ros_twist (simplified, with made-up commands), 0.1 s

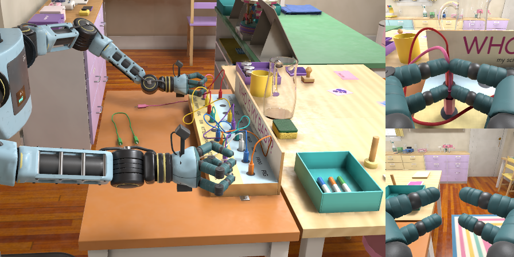R 641 -459 226, 100 0 0, 0 -100 0, 19, tips 19 -18 109, 19 18 109, -19 18 109, -19 -18 109. L 694 382 99, 100 0 0, 0 -100 0, 0, tips 19 6 109, 19 -8 109, -19 -8 109, -19 8 109. Base. Camera 461 -1283 696, 10 90 -42, 100 -9 2

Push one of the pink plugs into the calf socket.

right_twist: {linear: {x: 0.000, y: 0.000, z: 0.000}, angular: {x: 0.00, y: 0.00, z: 0.00}}
right_gripper: {position: 0.019}
right_thumb: {thumb_x: 0.000, thumb_y: 0.000, thumb_z: 0.000}
right_index: {index_x: 0.000, index_y: 0.000, index_z: 0.000}
right_middle: {middle_x: 0.000, middle_y: 0.000, middle_z: 0.000}
right_ring: {ring_x: 0.000, ring_y: 0.000, ring_z: 0.000}
left_twist: {linear: {x: 0.003, y: 0.001, z: -0.028}, angular: {x: 0.00, y: 0.00, z: 0.00}}
left_gripper: {position: 0.000}
left_thumb: {thumb_x: 0.000, thumb_y: 0.000, thumb_z: 0.000}
left_index: {index_x: 0.000, index_y: 0.000, index_z: 0.000}
left_middle: {middle_x: 0.000, middle_y: 0.000, middle_z: 0.000}
left_ring: {ring_x: 0.000, ring_y: 0.000, ring_z: 0.000}
cmd_vel: {linear: {x: 0.000, y: 0.000}, angular: {z: 0.00}}
